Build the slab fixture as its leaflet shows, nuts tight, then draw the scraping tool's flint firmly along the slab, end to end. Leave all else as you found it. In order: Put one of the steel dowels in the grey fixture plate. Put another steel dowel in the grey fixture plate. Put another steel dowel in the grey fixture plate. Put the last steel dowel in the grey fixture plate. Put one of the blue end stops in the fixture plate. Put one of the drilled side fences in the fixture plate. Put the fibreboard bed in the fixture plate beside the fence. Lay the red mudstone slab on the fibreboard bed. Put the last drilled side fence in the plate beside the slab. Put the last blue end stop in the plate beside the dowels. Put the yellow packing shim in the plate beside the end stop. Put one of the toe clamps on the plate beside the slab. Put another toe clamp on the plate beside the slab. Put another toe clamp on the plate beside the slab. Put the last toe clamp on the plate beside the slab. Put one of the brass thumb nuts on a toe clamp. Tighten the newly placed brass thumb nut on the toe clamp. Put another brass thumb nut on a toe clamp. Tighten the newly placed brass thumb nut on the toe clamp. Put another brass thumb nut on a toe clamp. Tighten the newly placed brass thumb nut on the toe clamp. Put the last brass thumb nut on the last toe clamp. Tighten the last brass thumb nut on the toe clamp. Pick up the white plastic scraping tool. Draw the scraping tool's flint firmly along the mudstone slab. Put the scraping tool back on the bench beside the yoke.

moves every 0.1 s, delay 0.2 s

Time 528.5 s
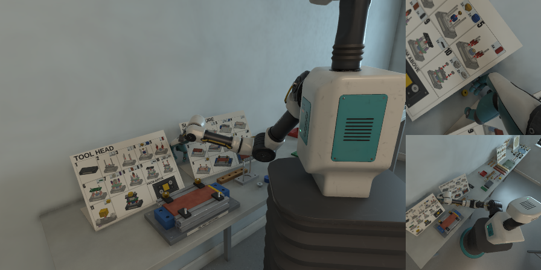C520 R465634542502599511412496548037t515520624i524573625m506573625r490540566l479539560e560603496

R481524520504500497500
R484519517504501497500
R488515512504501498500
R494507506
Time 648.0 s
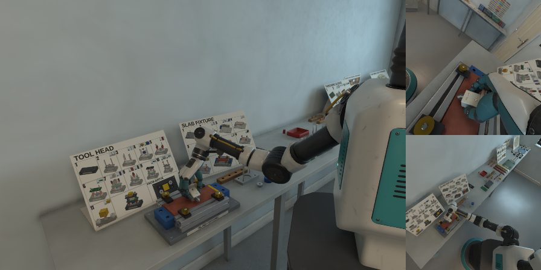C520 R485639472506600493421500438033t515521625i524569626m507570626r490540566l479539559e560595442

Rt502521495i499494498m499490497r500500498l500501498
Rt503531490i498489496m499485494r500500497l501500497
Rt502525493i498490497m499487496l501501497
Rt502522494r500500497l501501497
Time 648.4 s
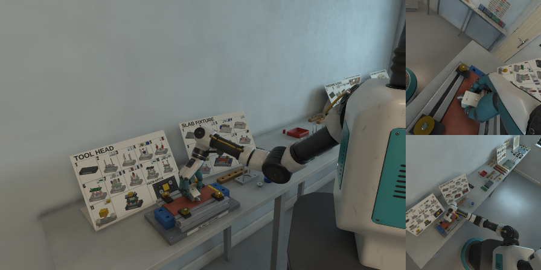C520 R485639472506600493421500438030t515523624i524567625m506569626r490541565l478539558e560595442

Rm500488496r500500497
Rl500500498
Rr500500497l500500498
R500497498501500500500
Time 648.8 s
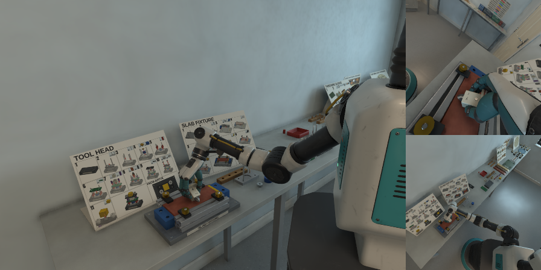C520 R485639472506600493421500438029t515524624i523567625m506569626r490541561l479540555e560595442

R498492496504500502500r500501497l500501498
R496487493507500505500
R493487490510500508500
R492491489512500509500t501522494r499501499l500501499
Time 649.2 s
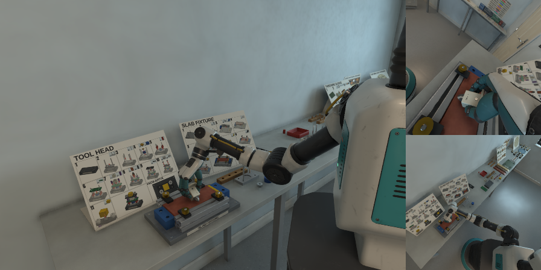C520 R485637471504600496421501438029t515524624i523567625m506569626r490541558l479541553e561596441

R491495488513500509500t502525493i499488497m500487495
R491496489514500509500t502528491i499486496m499486494r500501499l500501499
R491497489514500510500t503530489i498485495m499484493r500501499
R491497489514500510500
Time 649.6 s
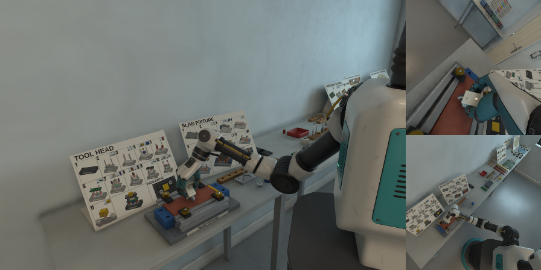C520 R481635468491599512421500438029t514524624i524567625m507569626r490542557l478542552e566602437

R491497489513500509500
R491496489513499509500
R491496489513499510500
R491497489514500510500
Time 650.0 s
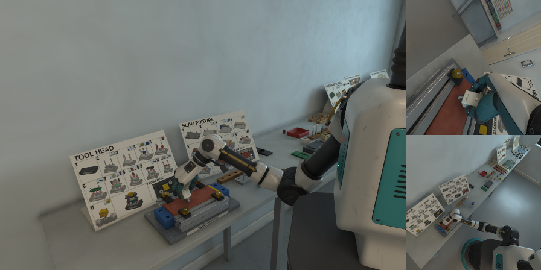C520 R477634465478593529421500439028t514524624i523567625m506568625r490543556l478542551e569608428

R491497489514500510500
R491498489514500509500
R490497489514500509500
R491498489513500509500
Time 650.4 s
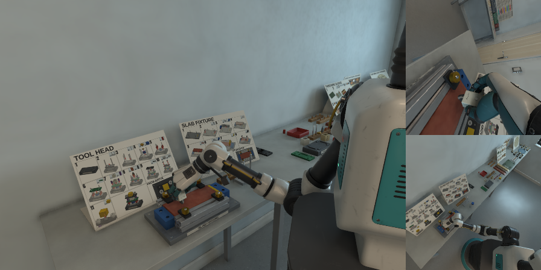C520 R473633461465583544422500438028t514524624i523567625m506568625r490543556l478542551e571612418

R491497489513500510500
R491498490513500510500
R490498490514500509500
R491499490513500509500
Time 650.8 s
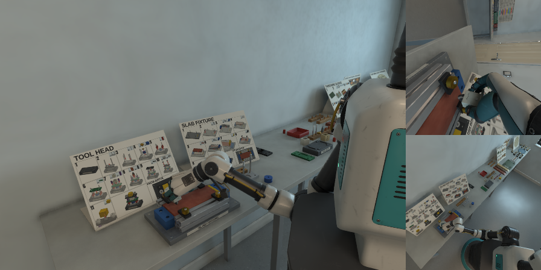C520 R469632458455568557421500438028t514524624i523567625m506568625r490543556l478542551e573615407

R492503491511500508500
R495507494508500506500
R497506497
R499502498
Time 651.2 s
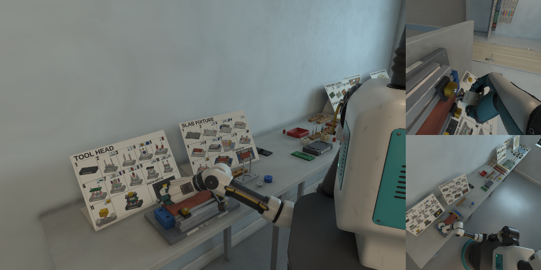C520 R465632455447553567421500438028t514524624i523567625m506568625r490543556l478542551e574617398

hold
hold
R500499498
R500501497
R500504497
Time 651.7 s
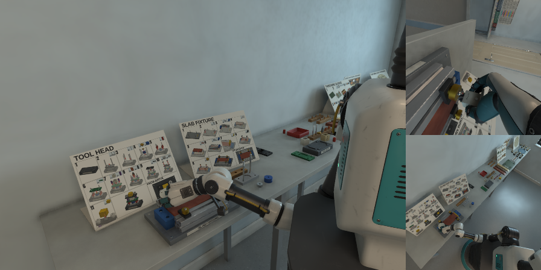C520 R465634455446550568421500438028t514524624i523567625m506568625r490543556l478542551e574617396

R500505498
R500505498
R500505499
R500505499
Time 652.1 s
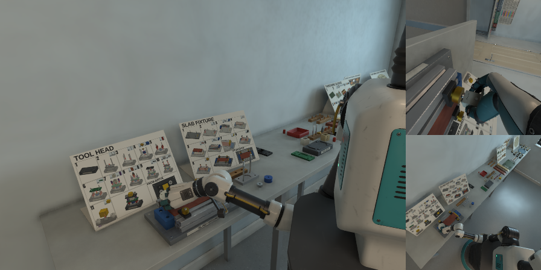C520 R465635454446550568421500438028t514524624i523567625m506568625r490543556l478542551e575617395

R500498499
hold
hold
hold
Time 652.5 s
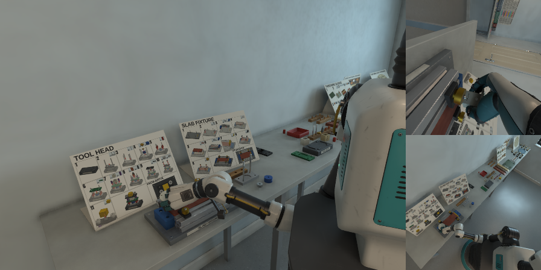C520 R465636454446550568422500438028t513524624i523567625m506568625r490543556l478542551e575617395

hold
hold
Rt505530490
R500501499
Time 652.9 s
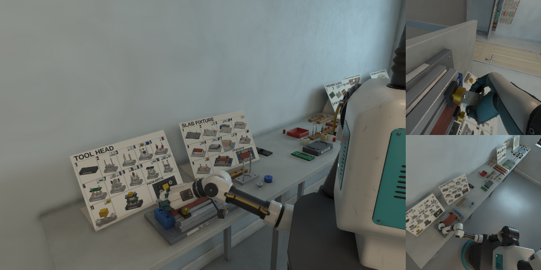C520 R465636454446550568421500438028t514524624i523567625m506568625r490543556l478542551e575617395

R500504499
R500507499
R501508499
hold
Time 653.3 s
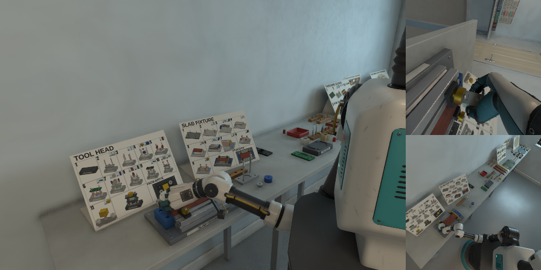C520 R465636454446550568421500438028t513524624i523566625m506568625r490543556l478542551e575617395

R500508499
hold
Rt508530490
R501508500
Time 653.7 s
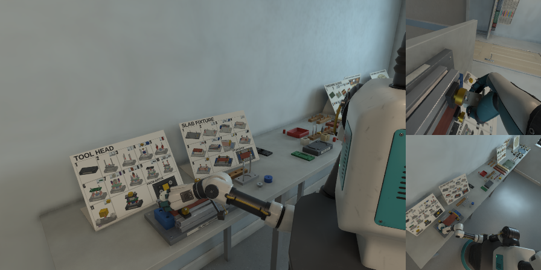C520 R465637454446549568421499438028t511524624i523566625m506568625r490543556l478542551e575617395

hold
R505508503
R510509507
R515509510
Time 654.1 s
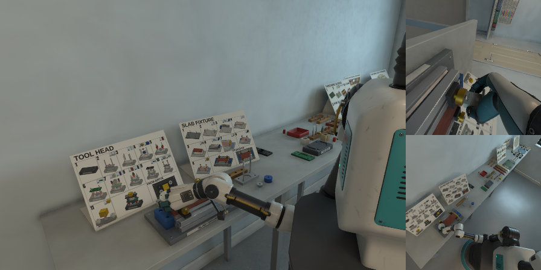C520 R465636454446549568421499438028t512524624i523566625m506568625r490543556l478542551e575617395

R518509512
R520510512t502529490
R520510512
R519510512
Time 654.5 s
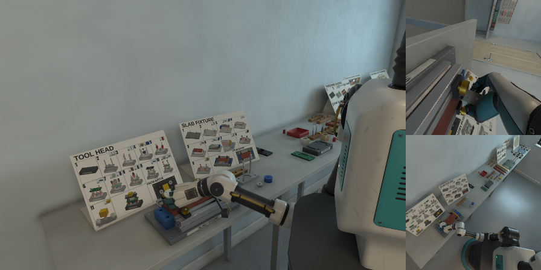C520 R469636457445549568422498438028t517526624i522570625m505569625r490543556l478542551e579618399

R519510513
R519509513
R519509512
R519509512
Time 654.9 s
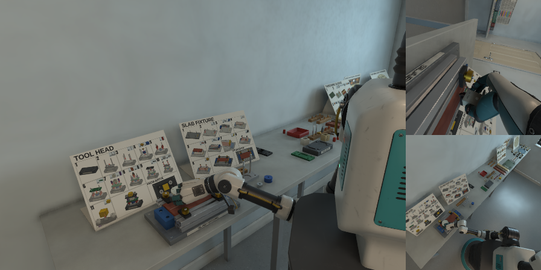C520 R474636462445549568422497438028t516526624i522570625m505569625r490543556l478542551e585618404

R519509512501500497500
R519509512
R519509512
R519509513
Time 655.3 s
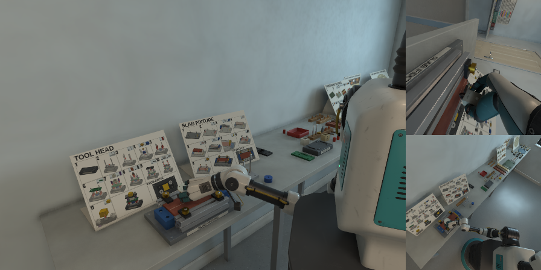C520 R480636467445548568422497438028t516526624i522570625m505569625r490543556l478542551e592618410

R519509513
R519509512
R519509512
R519509512
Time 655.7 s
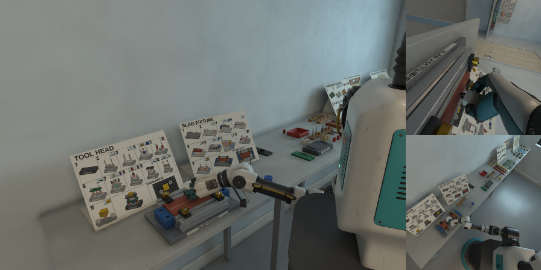C520 R487636472444548568422498438028t516526624i522570625m505569625r490543556l478542551e600616417

R519509513
R519509513
R519509513
R519509512
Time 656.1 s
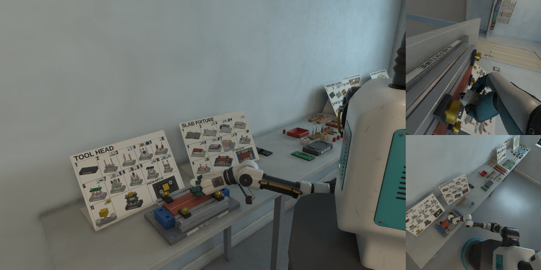C520 R492636476444548568422498438028t516526624i522570625m505569625r490543556l478542551e605614421

R519509512
R519509512
R519509513
R519509513
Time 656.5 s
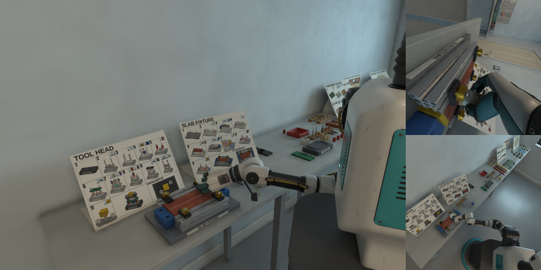C520 R498636481444548568422497438028t516526624i522570625m505569625r490543556l478542551e614609429

R519509513
R519509512
R519509512
R515509510
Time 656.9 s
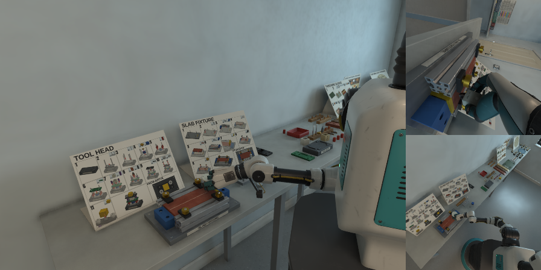C520 R503636485444548568422498437028t516526624i522570625m505569625r490543556l478542551e618605433

hold
hold
hold
R502498501498501495500
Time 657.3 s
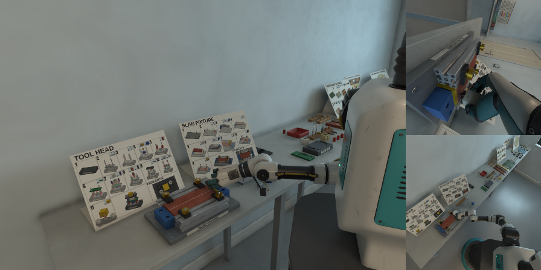C520 R506636487444548568422498437028t516526624i522570625m505569625r490543556l478542551e623601437

R500488500495501493500
R495486498492500491500
R489488494490500491500
R487494492488500490500
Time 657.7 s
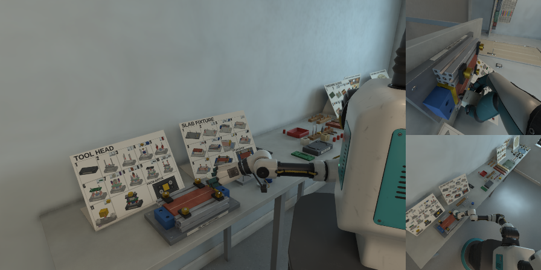C520 R507634488448554566421499438028t516525624i523569625m506569625r490543556l478542551e623600439

R487496491488500490500
R487497492487500490500
R488498493487501491500
R488498494487501491500t504529489i499485496
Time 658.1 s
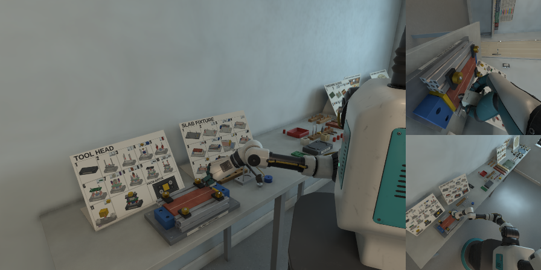C520 R502633484458572555422501438028t515525624i523568625m506569625r490543556l478542551e613601443

R489498494487500491500
R489498493487500490500
R488498493488500490500
R487499493488500491500
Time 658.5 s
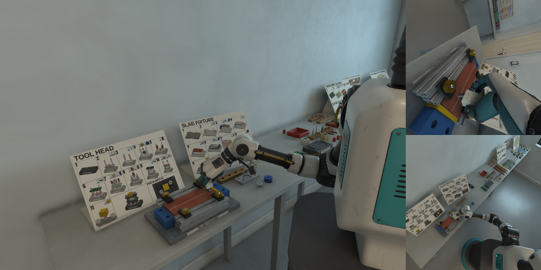C520 R499634482467584543421501438028t516525624i524568625m506569625r490543556l478542551e604603443

R488499494487500491500
R489499494487501491500
R488498493487501491500
R489499494488501490500
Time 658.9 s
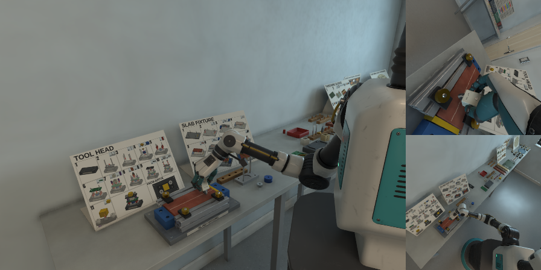C520 R495634479479594528421501438028t516525624i524568625m506569625r490543556l478542551e591603443

R488498494488500490500
R488499493488500491500
R489499493488500491500t505530489
R489500493487501491500
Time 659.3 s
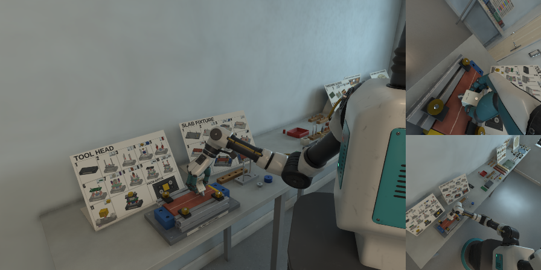C520 R490635475495599510421502438028t516525624i524568625m506569625r490543556l478542551e573600443

R489501494488501491500
R492507495491501493500
R496510496495500496500
R499508497498500498500
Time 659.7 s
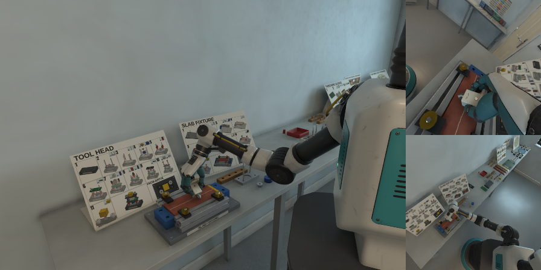C520 R487636473506600496421503439028t517525624i524568625m506568625r490543556l478542551e563596442

hold
hold
hold
R501501499
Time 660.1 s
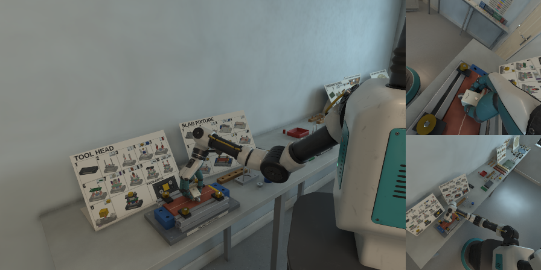C520 R486639472509599493421503439028t518525624i524568625m506568625r490543556l478542551e559595442

R501504499
hold
hold
R501503498
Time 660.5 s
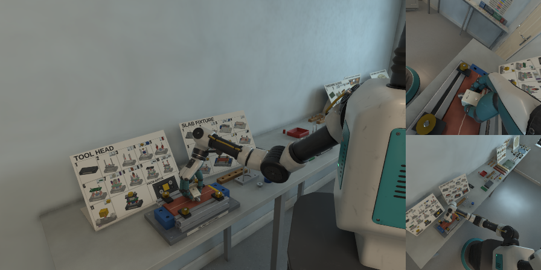C520 R486639472509599493421503439028t518525624i524568625m506568625r490543556l478542551e559595442

R500504497500500502500
R499504495500500503500
R500498499500500500500
Ri497485496m500486494
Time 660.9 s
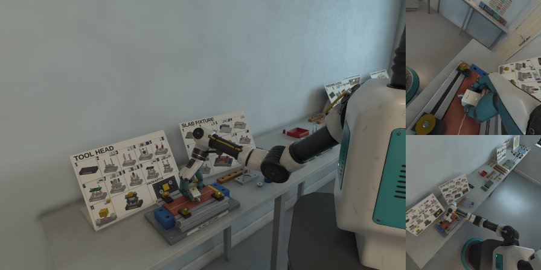C520 R486639472507600493421501439028t518525624i524568625m506568625r490543556l478542551e560595442

hold
hold
hold
hold
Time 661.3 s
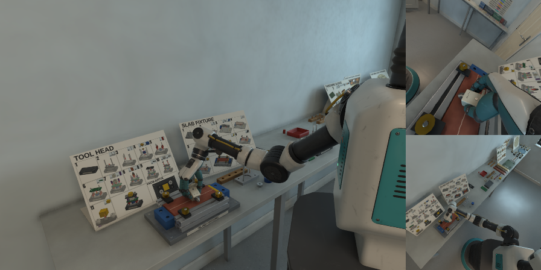C520 R486639472509599493421503439028t518525624i523568625m507568625r490543556l478542551e559594442

Rt502529490i499485496m499486495
Rt501514497i500493499m499493498
Rt500499500i499500500m500500499
Rt500498500i499502500m500502500
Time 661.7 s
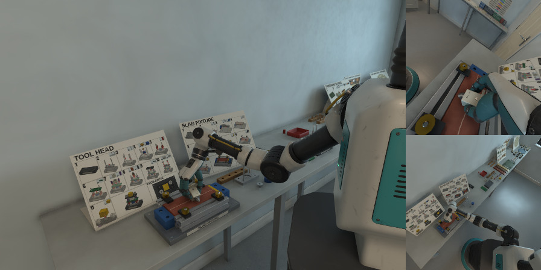C520 R486639472508599493421502439028t518525624i523569625m506568626r490543556l478542551e559595442

Rt500496500i499504500m501504500
Rt500491500i501510500m500510500r500499502l500499502
Rt498491500i501510500m500510499r500499504l500499503
Rt498495500i501505500m500506500r500497505l501498505
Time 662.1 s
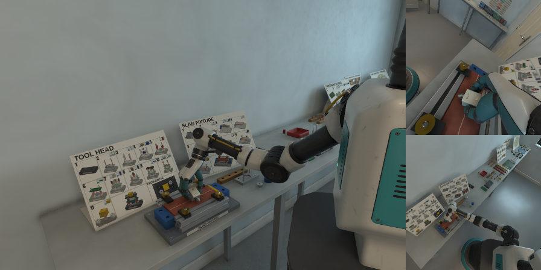C520 R486640472509599493421502439035t518522624i522572625m507572626r490543556l478542551e559595442

Rt498499500i501500500m500501500r500499506l500499503
Rl501498504
Rr500501503
Rr500500502l501499503
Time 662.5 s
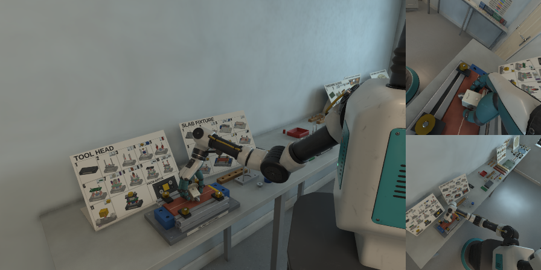C520 R486639472508599493421502439049t516515624i523579625m507579625r490540562l478540556e559595442

Rr500500502
hold
R501496498
R504489494503500502500
R506482491506500504500
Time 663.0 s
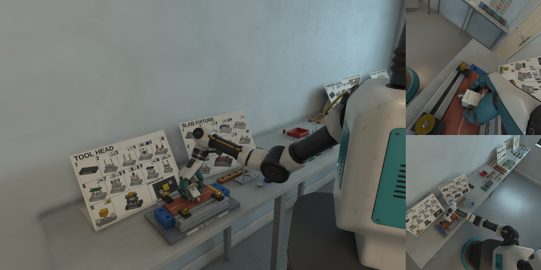C520 R486639472508599493421502439049t516515624i524578625m507579625r490541566l479539559e559595442

R506484491509500506500
R504491493511500508500
R503496494513499509500
R503497495514499510500
